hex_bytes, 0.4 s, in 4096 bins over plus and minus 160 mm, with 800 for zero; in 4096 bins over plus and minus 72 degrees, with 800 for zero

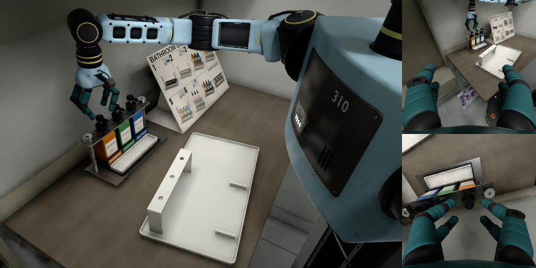R -263 433 633, -5 100 1, -66 -2 -75, 42, tips 19 -30 131, 19 29 131, -19 29 131, -19 -29 131. L 8 329 38, -43 37 82, 90 8 44, 112, tips 19 66 131, 19 -66 131, -19 -66 131, -19 66 131. Base. Camera 1506, 3 63 78, 100 -5 0

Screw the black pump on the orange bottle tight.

8CB7EA5A86945EB8078E7800800800800800800800800800800800800803806801800800800000800800800800800800800800800800800800800800800
